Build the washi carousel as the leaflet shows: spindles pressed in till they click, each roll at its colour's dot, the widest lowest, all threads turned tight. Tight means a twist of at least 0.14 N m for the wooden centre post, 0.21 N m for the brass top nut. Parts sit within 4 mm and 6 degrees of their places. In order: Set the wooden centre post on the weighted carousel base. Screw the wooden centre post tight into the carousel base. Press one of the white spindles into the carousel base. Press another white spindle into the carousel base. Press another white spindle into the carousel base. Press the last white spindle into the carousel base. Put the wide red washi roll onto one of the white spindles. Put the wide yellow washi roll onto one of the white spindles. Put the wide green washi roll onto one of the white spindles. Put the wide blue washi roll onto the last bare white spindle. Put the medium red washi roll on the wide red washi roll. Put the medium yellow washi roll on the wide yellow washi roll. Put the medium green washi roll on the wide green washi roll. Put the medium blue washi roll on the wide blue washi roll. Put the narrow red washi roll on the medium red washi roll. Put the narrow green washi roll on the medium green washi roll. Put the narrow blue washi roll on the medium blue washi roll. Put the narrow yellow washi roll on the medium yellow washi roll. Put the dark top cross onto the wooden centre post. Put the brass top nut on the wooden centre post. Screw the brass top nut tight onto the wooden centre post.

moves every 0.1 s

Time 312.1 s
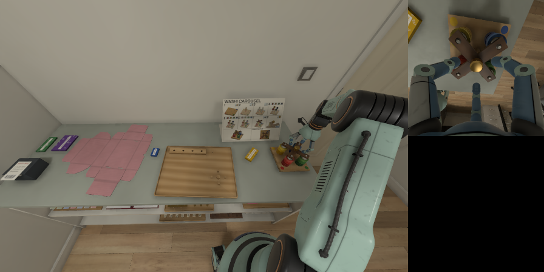C548 R636652369500600501593500464068t500458646i537521646m464522646e592551306 E492548

R498460497
R496460494
R492464489
R489470484
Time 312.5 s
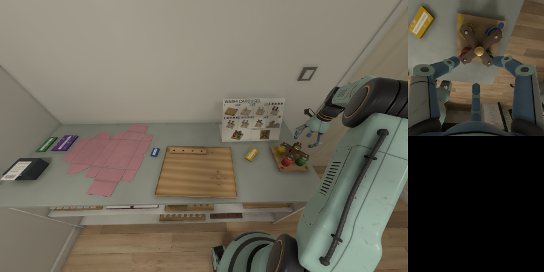C548 R634637366500600502593500464070t500458646i537521647m463522646e588541300 E492548

R487477481
R485482478
R484488475
R483492474
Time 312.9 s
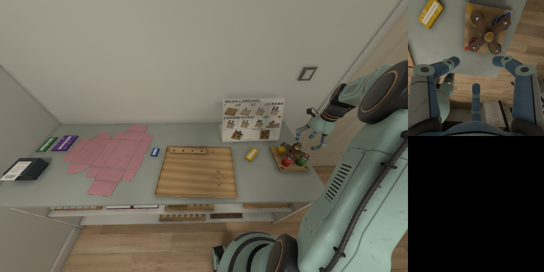C548 R627629355501600502593500464070t500457646i537521647m463522646e582531291 E492548

R484495476
R487498480
R493499489
R498500497
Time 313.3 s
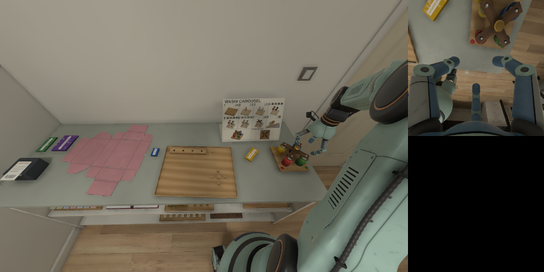C547 R623628348501600502593500464070t500457646i537521647m463522646e577525285 E492548

hold
hold
hold
hold
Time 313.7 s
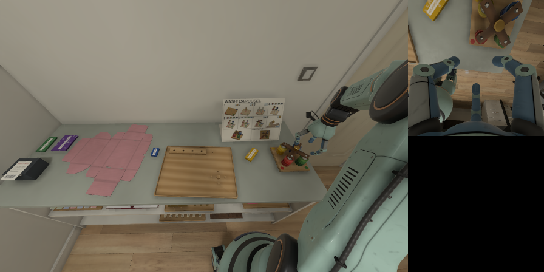C548 R623628348500600501593500464070t500457646i537521647m463522646e577525286 E492548

hold
hold
hold
hold
